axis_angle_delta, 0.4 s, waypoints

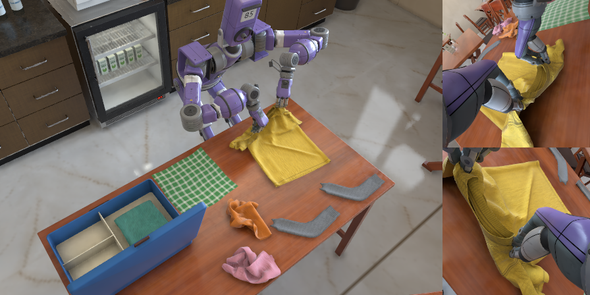R 421 -72 64, -27 -10 -96, 90 33 -29, 0, tips 15 42 125, 22 52 126, 6 46 125, -13 47 122. L 415 73 129, 0 -1 -100, -70 72 -1, 0, tips 15 -41 125, 21 -53 126, 3 -49 126, -13 -47 121. Base. Camera 1343 -1045 1486, -49 41 -77, 61 79 3

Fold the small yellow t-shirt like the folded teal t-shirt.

right position: 1.5 -1.5 4.6; rotation: 0.34 -0.87 0.35 7.3; thumb: 0.5 3.4 -1.8; index: -0.3 -2.3 -1.1; middle: -0.1 -0.8 -0.5; ring: 0.0 0.0 0.0
left position: 2.0 -0.3 1.0; rotation: -0.10 -0.15 0.98 8.5; thumb: 0.4 -3.6 -1.8; index: -0.1 2.3 -1.0; middle: 0.2 1.1 -0.6; ring: 0.0 0.0 0.0
base: 0.0 0.0 0.0
